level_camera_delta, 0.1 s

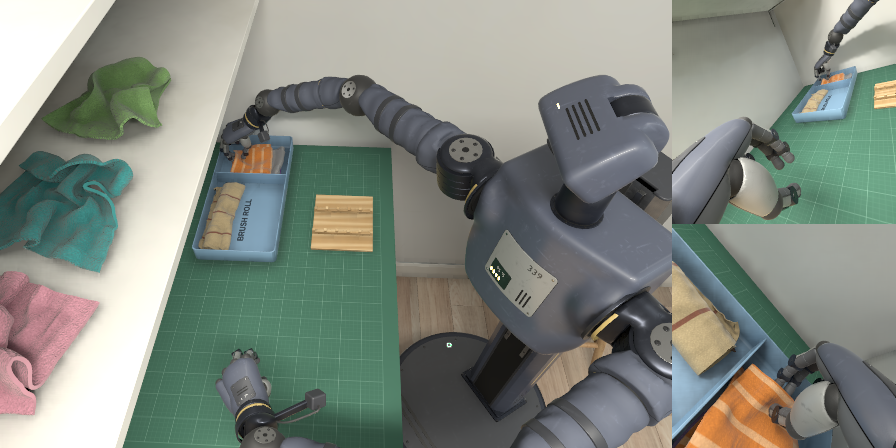R -299 1003 1081, -6 99 11, -99 -4 -14, 15, tips 15 32 124, 24 62 125, 6 62 125, -10 41 64, -21 39 59. L -147 872 348, 1 89 46, 55 38 -74, 24, tips 15 -28 124, 23 -66 126, 6 -66 125, -10 -40 66, -21 -39 59. Base. Camera 1840, 0 78 63, 100 0 0

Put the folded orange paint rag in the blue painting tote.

R498499500499501502507t500497500i500504500m500504500r500500502l501500500 L500500500t500500500i500500500m500500500r500500500l500500500 B500500500
